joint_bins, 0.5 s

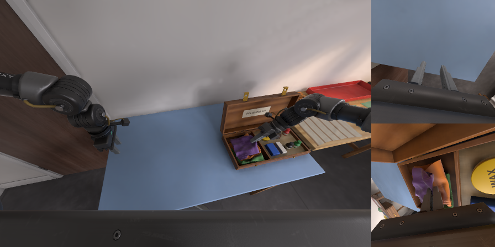R joints 84 59 -110 89 -54 28 111, 470 -369 60, -11 53 -84, 17 -83 -54, 3. L joints 113 45 -126 135 -65 -2 96, 385 302 152, 0 0 -100, -98 -20 0, 36. Torso joints 738. Base. Head 0 52. Camera 126 0 647, 62 0 -78, 0 -100 0

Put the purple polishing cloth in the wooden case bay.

129 127 120 122 136 136 125 1 128 128 128 128 128 128 128 84 128 128 128 128 128 128
